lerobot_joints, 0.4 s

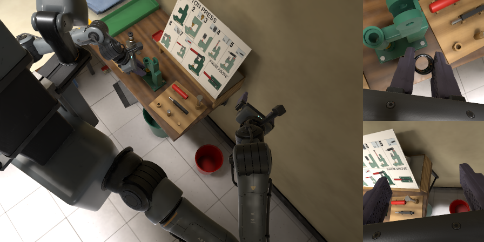R joints -31 77 65 138 -74 -9 -44, 442 -393 488, 80 13 -59, -4 -96 -26, 94. L joints 42 43 -51 112 -71 -32 -94, 483 119 191, 34 -37 -87, -74 -67 0, 25. Torso joints 516. Base. Camera -13 -372 1310, 32 17 -93, 54 -84 3
{"right_j1.pos": -31.2, "right_j2.pos": 76.8, "right_j3.pos": 65.5, "right_j4.pos": 138.3, "right_j5.pos": -73.6, "right_j6.pos": -8.9, "right_j7.pos": -43.7, "right_grip.pos": 100, "left_j1.pos": 42.2, "left_j2.pos": 42.8, "left_j3.pos": -50.7, "left_j4.pos": 112.2, "left_j5.pos": -70.9, "left_j6.pos": -31.9, "left_j7.pos": -94.5, "left_grip.pos": 27, "t1.pos": 515.8, "forward.pos": 0.0, "left.pos": 0.0, "turn_left.pos": 0.0}

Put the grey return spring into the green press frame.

{"right_j1.pos": -31.2, "right_j2.pos": 76.9, "right_j3.pos": 65.5, "right_j4.pos": 138.3, "right_j5.pos": -73.6, "right_j6.pos": -8.9, "right_j7.pos": -43.7, "right_grip.pos": 100, "left_j1.pos": 46.4, "left_j2.pos": 42.7, "left_j3.pos": -49.1, "left_j4.pos": 101.8, "left_j5.pos": -70.3, "left_j6.pos": -28.3, "left_j7.pos": -97.7, "left_grip.pos": 22, "t1.pos": 515.6, "forward.pos": -0.1, "left.pos": -0.2, "turn_left.pos": 0.0}
